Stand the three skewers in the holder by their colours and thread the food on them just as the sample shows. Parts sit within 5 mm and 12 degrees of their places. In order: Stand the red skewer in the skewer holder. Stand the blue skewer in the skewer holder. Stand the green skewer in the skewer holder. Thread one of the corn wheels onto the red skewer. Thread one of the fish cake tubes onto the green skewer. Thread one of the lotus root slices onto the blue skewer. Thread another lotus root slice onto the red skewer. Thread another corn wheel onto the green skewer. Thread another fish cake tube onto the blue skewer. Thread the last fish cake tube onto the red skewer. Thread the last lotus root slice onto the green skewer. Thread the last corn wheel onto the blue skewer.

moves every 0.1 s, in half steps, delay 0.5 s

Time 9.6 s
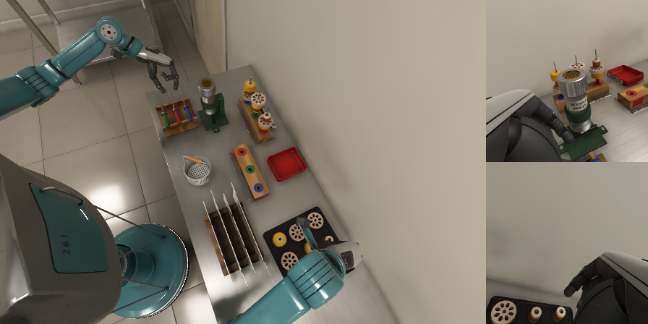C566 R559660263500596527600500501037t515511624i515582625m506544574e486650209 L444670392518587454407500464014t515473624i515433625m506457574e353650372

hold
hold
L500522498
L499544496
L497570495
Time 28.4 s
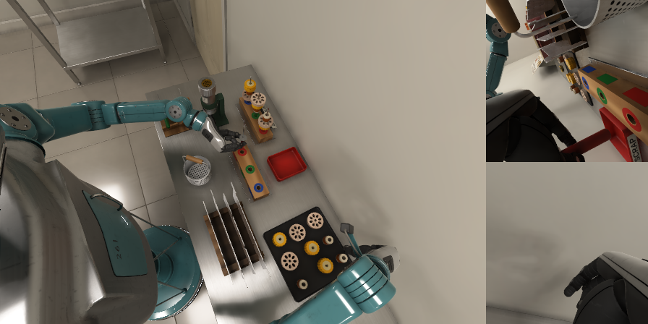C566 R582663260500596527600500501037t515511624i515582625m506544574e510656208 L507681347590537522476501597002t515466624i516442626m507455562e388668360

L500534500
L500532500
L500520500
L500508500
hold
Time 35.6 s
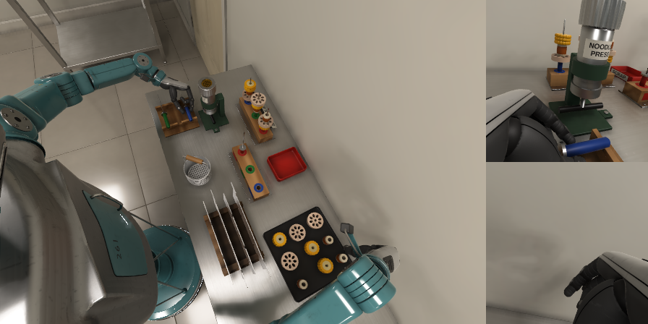C566 R582663260500596527600500501037t515511624i515582625m506544574e510656208 L453704395528567431407500462007t515469625i516438626m506457574e370652371

Lt501490497
L500496500t501490497i501510497m500500497
L500480500m500500497
L500458502502502499500m500500497e482474512
L500432500508508494500
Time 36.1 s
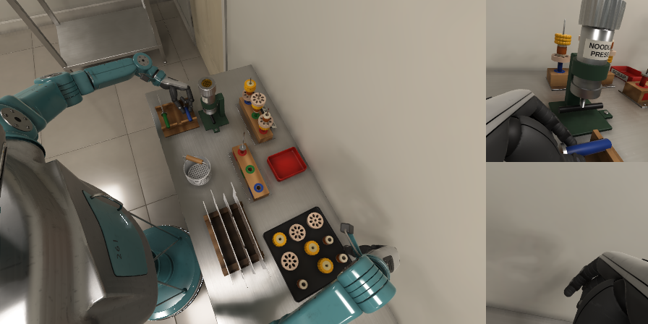C566 R582663260500596527600500501037t515511624i515582625m506544574e510656208 L453704395528567431407500462003t515467625i516442626m506457574e370652371

L500412498515514489500m500500497
L500402498522520487500
L500400498524524486500
L500398498525526484500m500500497
L501400496525526484500
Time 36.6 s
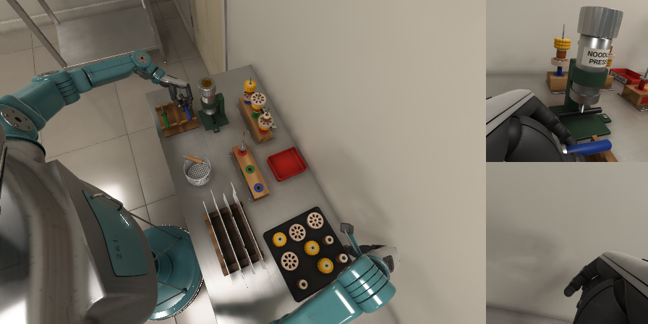C566 R582663260500596527600500501037t515511624i515582625m506544574e510656208 L453700395528567432407500463002t515466624i516443626m506456569e368650372

L503404495525526484500e501466513
L507412489523526483500m500499498e505470512
L515424481523524483500e510482509
L522438473525524484500
L530452462525524484500
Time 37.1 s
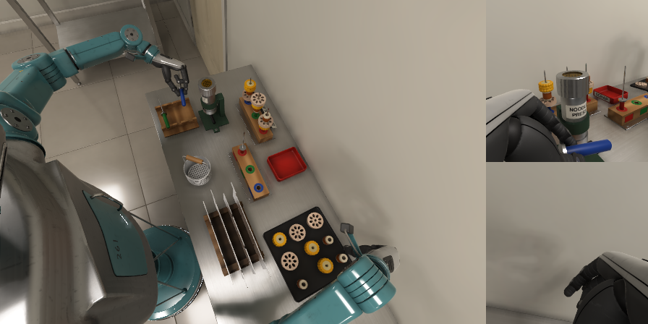C566 R582663260500596527600500501037t515511624i515582625m506544574e510656208 L453675395525577441403517481002t515466624i516443626m506456566e363640376

L539466452525524484500
L548482440525526484500
L554494433525526484500
L558504428525524484500
L561508425525524484500
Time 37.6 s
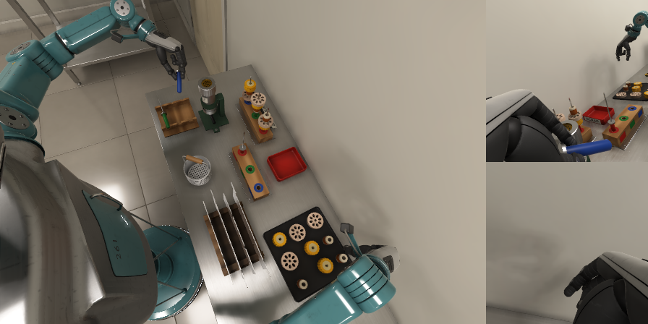C566 R582663260500596527600500501037t515511624i515582625m506544574e510656208 L456654392525585454406533509003t515466624i516443626m506455563e365633379

L561510423525524484500
L563510423525524484500
L563510423525524484500e559520495
L563510423525524484500e562516493
L561508423525524484500
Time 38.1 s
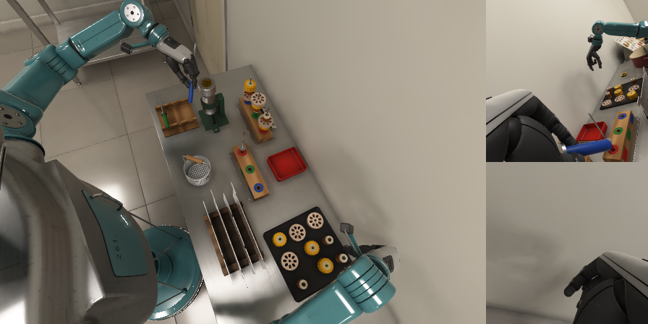C566 R582663260500596527600500501037t515511624i515582625m506544574e510656208 L469650376529590468417540538003t515466624i516443626m506455563e373638379

L561508423525526484500
L561510423525526484500
L561512425525524484500
L561514425525524484500
L558516426525524484500
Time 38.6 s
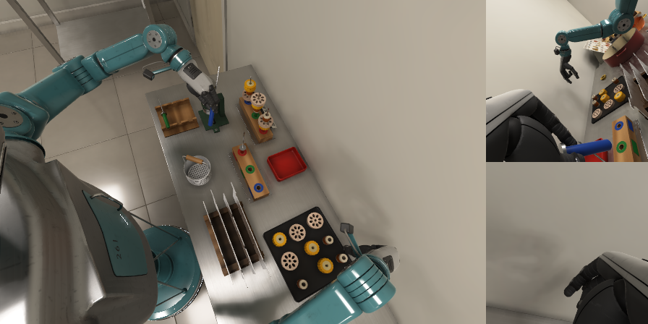C566 R582663260500596527600500501037t515511624i515582625m506544574e510656208 L485652356537591482434539564003t515466624i516443626m506455563e389644377

L555522430525524484500
L552532435525524484500
L546544442525524484500
L542552449525524484500
L537562454525524484500
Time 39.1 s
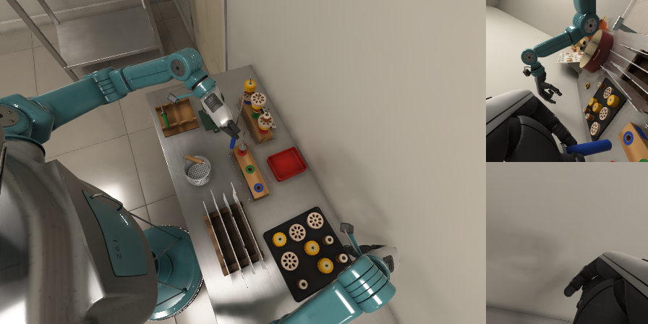C566 R582663260500596527600500501037t515511624i515582625m506544574e510656208 L502655337547588493457530585003t515466624i516443626m506455563e407648372

L531566460523524483500
L522558471518518488500
L515542481512512493500
L506522491507506496500
hold
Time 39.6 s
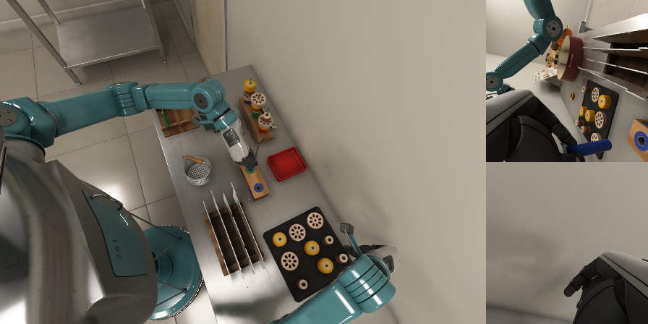C566 R582663260500596527600500501037t515511624i515582625m506544574e510656208 L515665320559581501481513597003t515466624i516443626m506455563e421651363

hold
hold
L500518498498500501500
L501536496497500503500
L501544496
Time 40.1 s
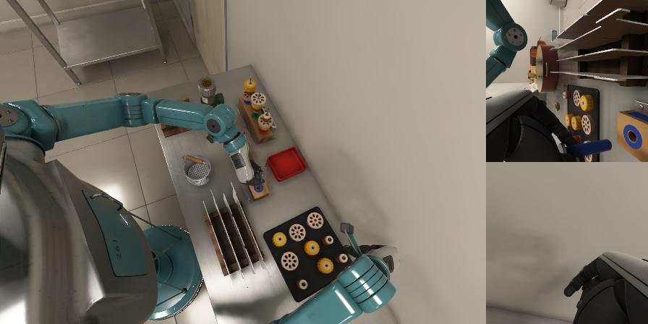C566 R582663260500596527600500501037t515511624i515582625m506544574e510656208 L521677313567574503496500600003t515466624i516443626m506455563e425654357

L500542500
L500536500
L500530500
L500528500
L500532500
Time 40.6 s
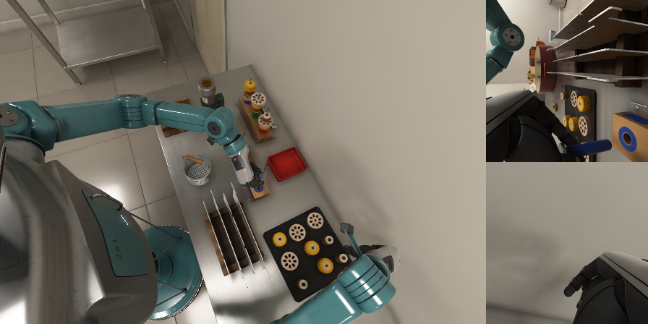C566 R582663260500596527600500501037t515511624i515582625m506544574e510656208 L521681313566575502496501600003t515466624i516443626m506455563e425656356

L500536500
L500532500
L500520500
hold
hold
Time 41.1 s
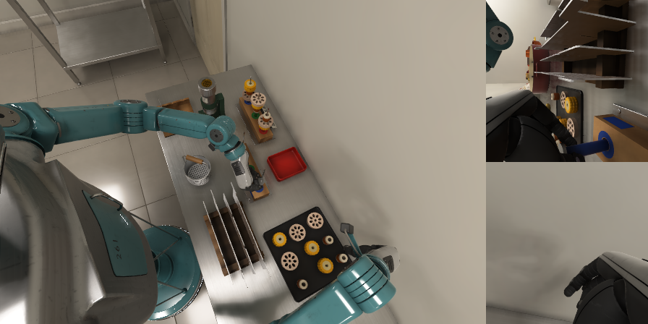C566 R582663260500596527600500501037t515511624i515582625m506544574e510656208 L521690313566575502496501600003t515466624i516443626m506455563e423659354

hold
L500498500t501495499i501505499
Lt499500500i500501500
L500496500t500501500i500499500
Lt500502500i500499500
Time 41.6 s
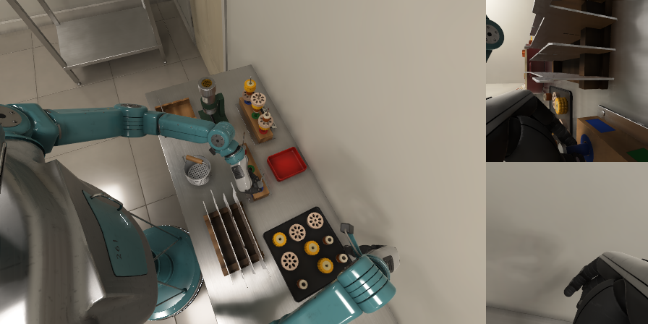C566 R582663260500596527600500501037t515511624i515582625m506544574e510656208 L521696313566575502496501600003t515466624i516443626m506455563e423661352

L500496500t500502500i500498500
L498494501t500503500i499497500
L487484503t500507500i499491499m500502503
L474474504498500501500t500505500i499492499m500502505
L471462509495496503500t500502500m500501508
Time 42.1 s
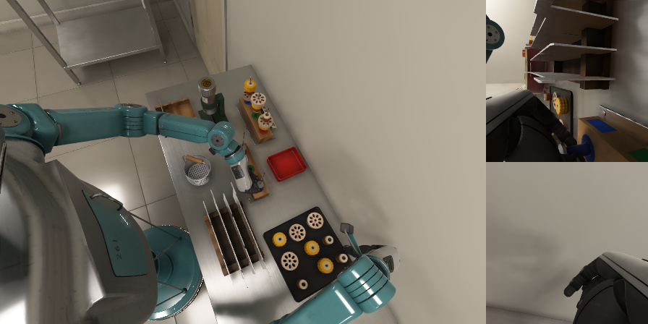C566 R582663260500596527600500501037t515511624i515582625m506544574e510656208 L521696313566575502496501600005t515468625i516441626m506455563e423661352

L473456518490492506500i500498500
L475462526485486509500m500500504
L473474532482482512500i500501500m500500502
L465486539478480515500m500500502
L458490543476478514500m500500502
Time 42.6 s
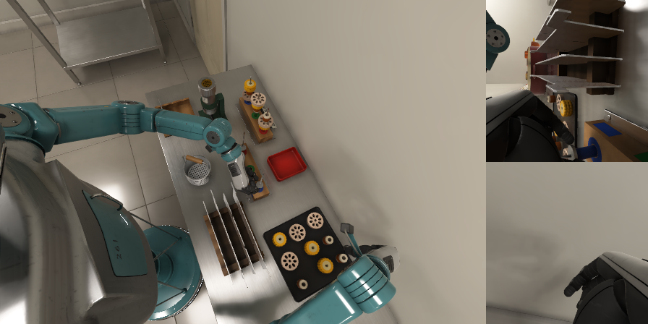C566 R582663260500596527600500501037t515511624i515582625m506544574e510656208 L518692313565576502495502600014t515474625i515433625m506457567e421661354

L451496545475476516500
L449498547475476516500m500499501e439496528
L449500547475476516500
L449500547476476514500
L449500545478476515500
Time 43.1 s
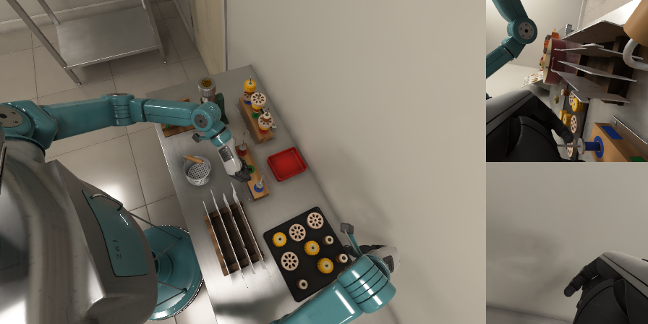C566 R582663260500596527600500501037t515511624i515582625m506544574e510656208 L510684322557582499480516597014t515474625i515432625m507457573e413659361

L447500544477476517500
L447500546475476516500
L449500547475476516500
L449500547475476516500
L449500547476478514500
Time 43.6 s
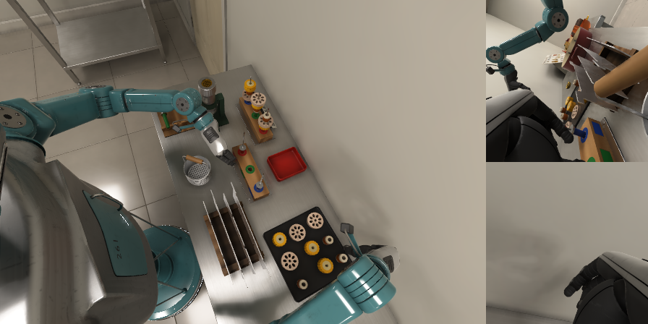C566 R582663260500596527600500501037t515511624i515582625m506544574e510656208 L496684334546588491456532584014t515474625i515432625m507456574e397659367

L447500546476478514500
L449500547475476516500
L449500547475476516500
L447502546477476517500
L447502546477476517500
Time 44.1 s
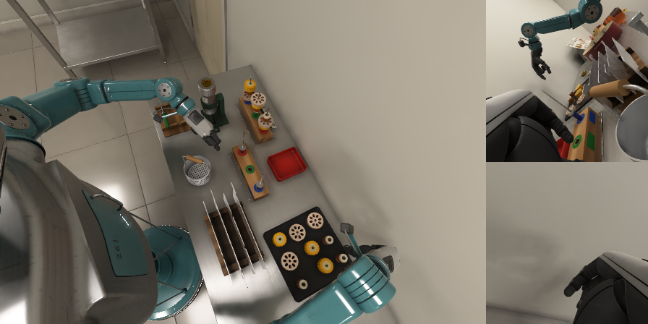C566 R582663260500596527600500501037t515511624i515582625m506544574e510656208 L482684345536591480434540564014t515474625i515432625m507456574e381656371

L447500546475476516500
L447500546476476514500e456460503
L447502546478476515500e460458504
L446502548477476517500e464458503
L447502546475476516500e469464500
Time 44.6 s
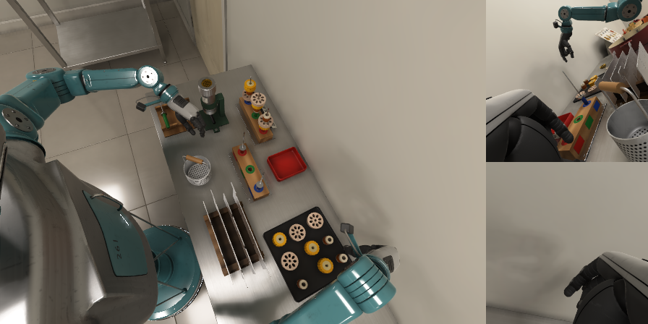C566 R582663260500596527600500501037t515511624i515582625m506544574e510656208 L467684357529590467417540538014t515474625i515432625m507456574e367649372

L447502546475478516500e471460501
L447502546475478516500
L447502546475476516500
L449506545475476516500e477482492
L452510541477476517500e481504487
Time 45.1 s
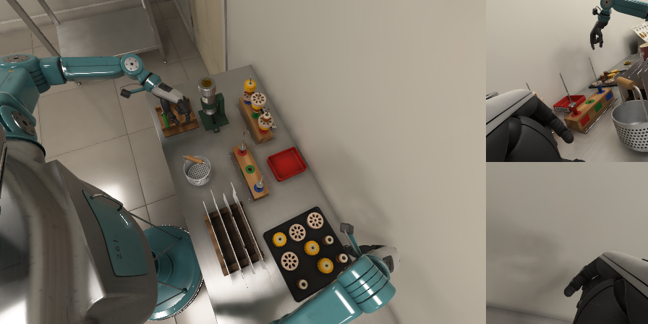C566 R582663260500596527600500501037t515511624i515582625m506544574e510656208 L453684369525585454406533510014t515474625i515432625m507456574e355639373

L456518536478476515500e483512485
L463526530478478515500e490512489
L472532522478480515500e499510496
L486532513482484512500e502508499
L495528505487488509500
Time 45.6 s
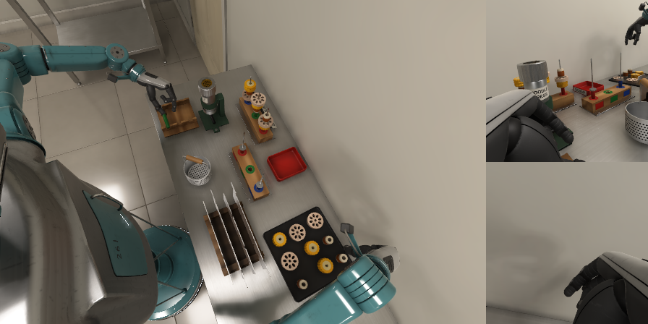C566 R582663260500596527600500501037t515511624i515582625m506544574e510656208 L440685381525576440403518483014t515474625i515432625m507456574e348630372

L500516502
hold
hold
hold
L500514500
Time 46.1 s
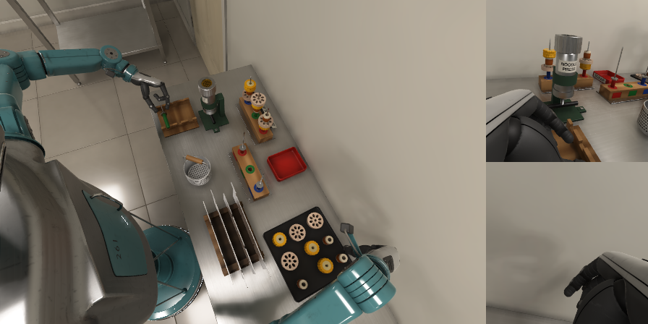C566 R582663260500596527600500501037t515511624i515582625m506544574e510656208 L432691387527568432407502465014t515474625i515432625m507456574e346633370

L500528500
L498540500
L498542500
L500538498
L502530499
L500518500
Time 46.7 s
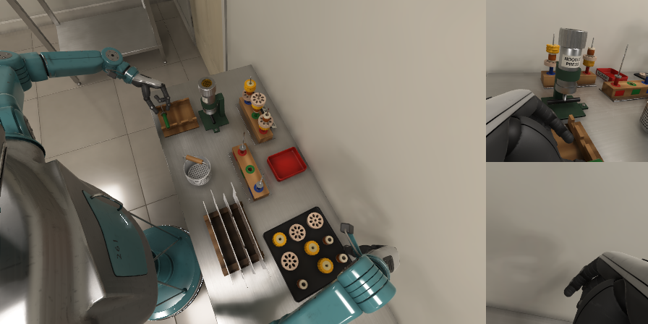C566 R582663260500596527600500501037t515511624i515582625m506544574e510656208 L432693387527567431407500463014t515474625i515432625m507456574e347635370

hold
hold
hold
Lt500494500i500505500
hold
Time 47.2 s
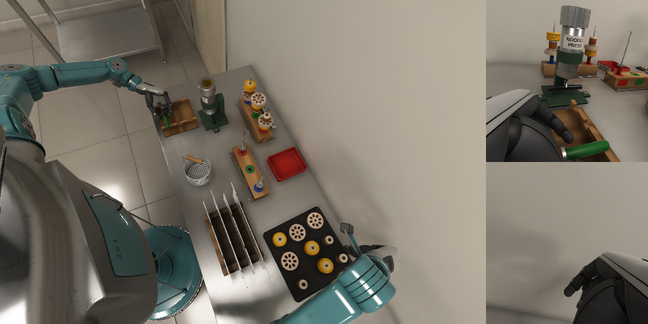C566 R582663260500596527600500501037t515511624i515582625m506544574e510656208 L432703387527567431407500463014t515474625i515432625m507456574e350643368

Lt500494500i500506500
Lt500494500i501506500
Lt500495500i501506500
Lt500494500i501506500
Lt500496499i500504499
Lt501493497i501507497m500500498
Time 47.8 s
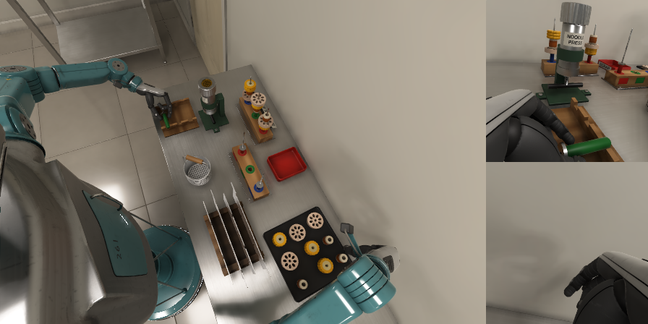C566 R582663260500596527600500501037t515511624i515582625m506544574e510656208 L432704387527567431407500463007t515469625i515436626m507456574e350644368

Lt501490496i502510496m500500497
Lm500500497
L500490500t501489497i502510497m500500497
L500472500i501510497m500500497
L508460494504502499500m500500497
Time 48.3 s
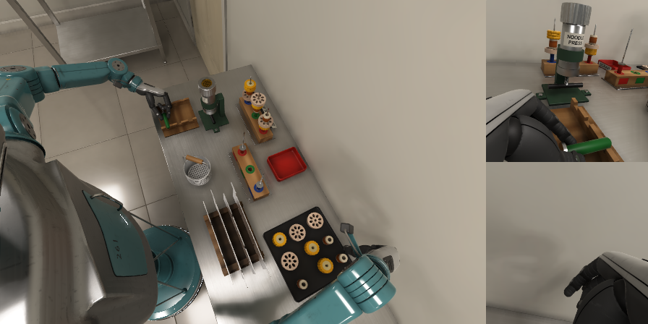C566 R582663260500596527600500501037t515511624i515582625m506544574e510656208 L432704387527567431407500463002t515466625i515440626m507456574e350644368

L521456481513506499500e486452513
L537458468521508499500m500500497
L551462455527512499500
L557466449532514498500
L559466449533514498500m500500497
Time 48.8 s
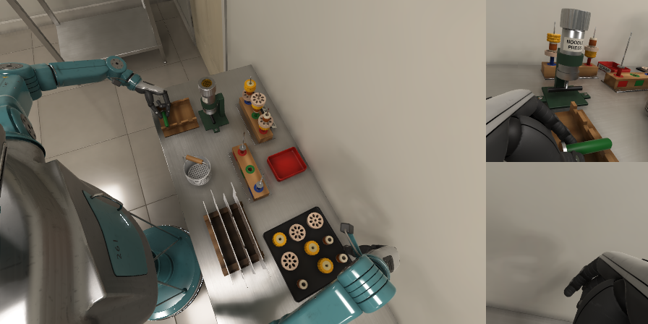C566 R582663260500596527600500501037t515511624i515582625m506544574e510656208 L432700387527567431407500463001t515465624i516441626m507456569e349642368

L557466449533514498500
L557466447534514496500
L557466447534514496500
L559466447533516498500
L561470450533514498500
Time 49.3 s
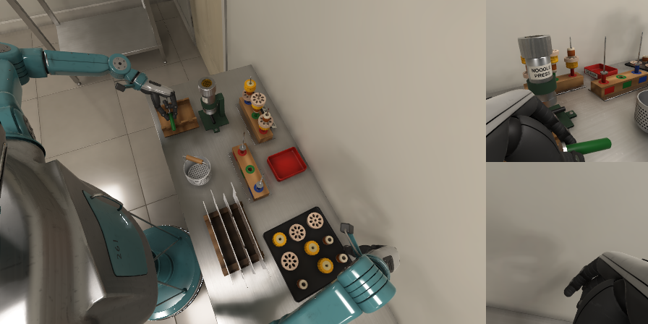C566 R582663260500596527600500501037t515511624i515582625m506544574e510656208 L443691377522581446404508473001t515465625i516441626m507456566e348630372

L561472450533514498500
L560474451534514496500
L562476452536514497500
L564478452536514497500
L566480451533514498500
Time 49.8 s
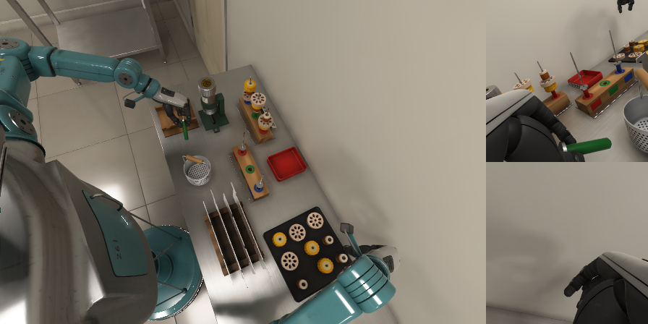C566 R582663260500596527600500501037t515511624i515582625m506544574e510656208 L458682363518594470402516491001t515465625i516441626m507456563e354629376

L566482451533514498500
L564484451533514498500
L564484451534514496500
L564486451536514497500
L564488452535514499500
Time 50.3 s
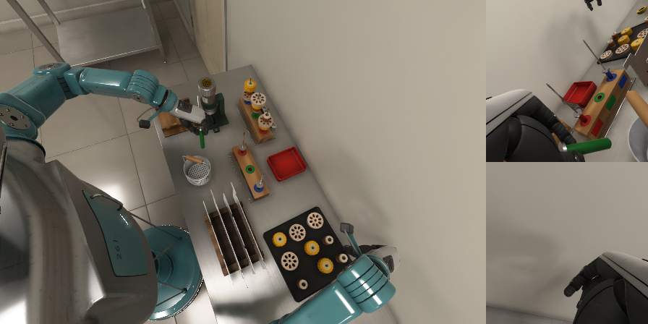C566 R582663260500596527600500501037t515511624i515582625m506544574e510656208 L475676351518598498402518509001t515465625i516441626m507456563e372647375

L563490454533514498500
L564496459533514498500
L561504462533516498500
L559514470533516498500
L555524479532514498500
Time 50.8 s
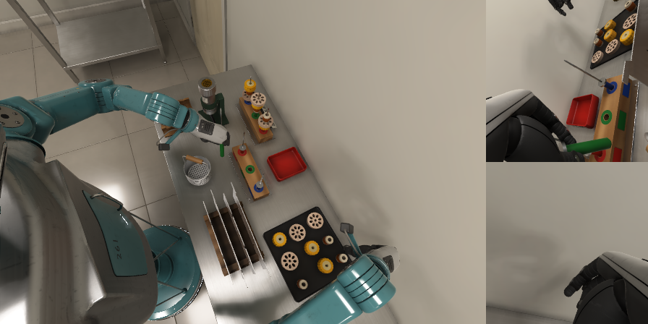C566 R582663260500596527600500501037t515511624i515582625m506544574e510656208 L492672339522594526405514526001t515465625i516441626m507456563e398655370

L545528487528512497500
L533528494519510499500
L518518501513506499500
L506508501
L500502500
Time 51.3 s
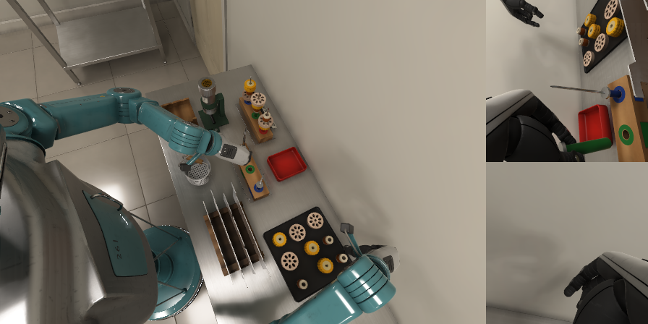C566 R582663260500596527600500501037t515511624i515582625m506544574e510656208 L509673330528582550409505542001t515465625i516441626m507456563e419655361

hold
L500500500
L500510500
L500526500498500500500
L498540500
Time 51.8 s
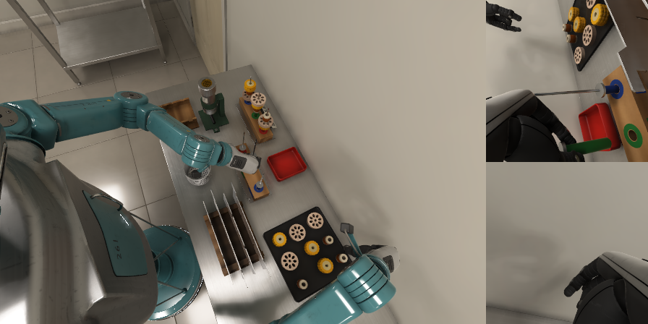C566 R582663260500596527600500501037t515511624i515582625m506544574e510656208 L515677330532574559412500547001t515465625i516441626m507456563e424655357

L498542500499500498500
L498538500
L500530500
L500528500
L500532500e495506497
L500536498e495506497
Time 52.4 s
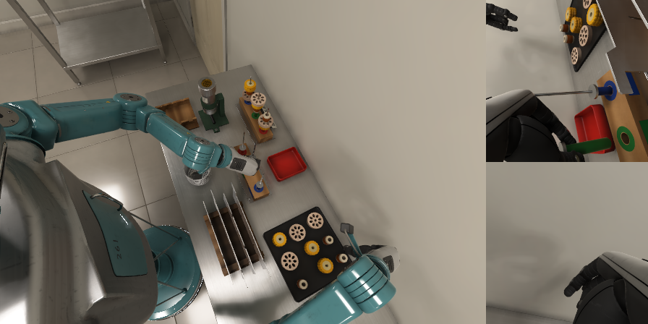C566 R582663260500596527600500501037t515511624i515582625m506544574e510656208 L515682330532575559412501547001t515465625i516441626m507456563e422657357

L500534500
L500526500
hold
hold
hold
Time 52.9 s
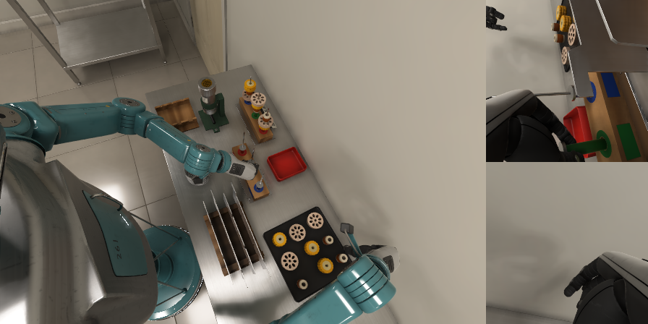C566 R582663260500596527600500501037t515511624i515582625m506544574e510656208 L514691329533574558412502547001t515465625i516441626m507456563e420661355

R491514502 Lt501495499i501506499
R479532503 L500498500t501500500i500501500
R466554506502500500500 Lt500501500i500499500
R455570507 L500496500t500501500i500498500
R448580509504498501500 Lt500502499i500498499
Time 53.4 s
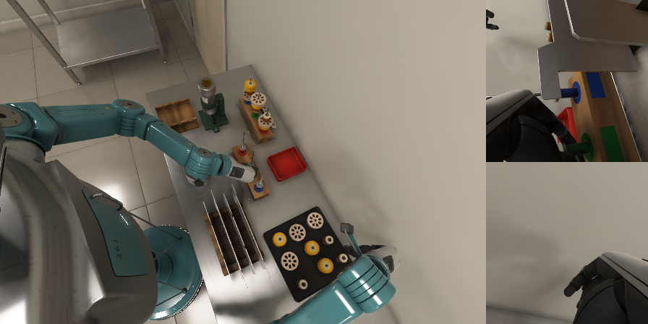C566 R582663260500596527600500501037t515511624i515582625m506544574e510656208 L515696330533574558412502547001t515465625i516441626m507456563e419662355

R446582509 L499494498t500503500i500497500
R446580509502500500500 L493484488t500507500i500493500m500500503
R450576508502500499500 L486468476i500494500m500501504
R461560507 L479444476m500502505
R474540504502500500500 L475422483m499501507
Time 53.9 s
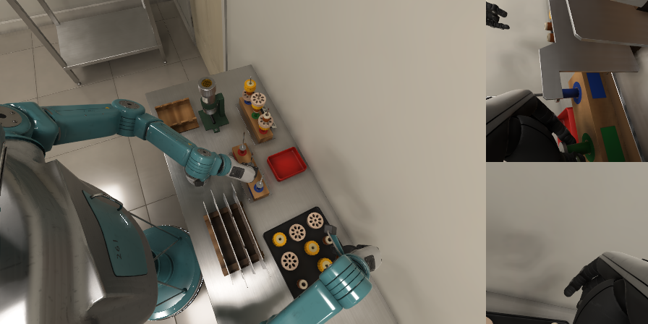C566 R575673261500596528600500501037t515511624i515582625m506544574e504664205 L515696329533574558412502547004t515467625i516439626m507456563e419662355

R487520503 L474404497m499500506
L473396508i500501500m500498504
L474392514m500499502
L472392520m500499502e517448529
L468396529m500500501
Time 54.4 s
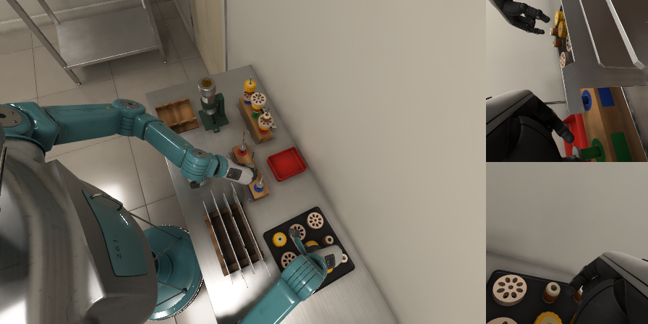C566 R562693264500595530600499502037t515511624i515582625m506544574e490675200 L512689326533574558412502547013t515473625i516432626m507457567e420661355

L465402540
L461414556
L457426570
L454440583
L452452591
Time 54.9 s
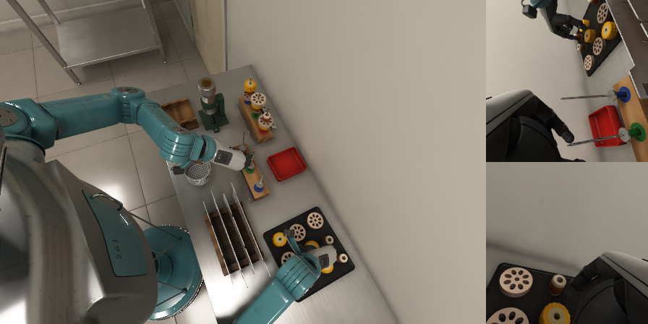C566 R561695264500595531600500502037t515511624i515582625m506544574e488676200 L505662328533574558412502548014t515474625i516433626m506457574e423651361

L451462595
L450470597
L446480596
L439492594
L432506588
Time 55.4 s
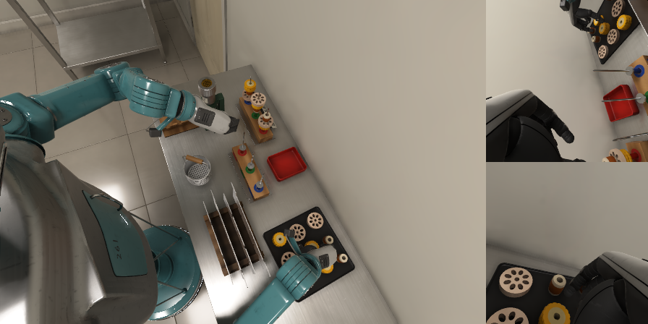C566 R561695264500595531600500502037t515511624i515582625m506544574e488676200 L494640343533574558412502548014t515474625i516433626m506456574e416640372

L426522580
L422536569
L425544559
L440538540
L459528524
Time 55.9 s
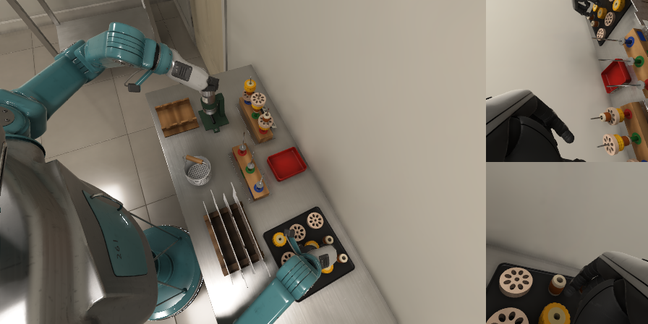C566 R561695264500595531600500502037t515511624i515582625m506544574e488676200 L480633368533574558412502548014t515474625i516433626m506456574e390634381

L479516511
hold
hold
hold
R508510500
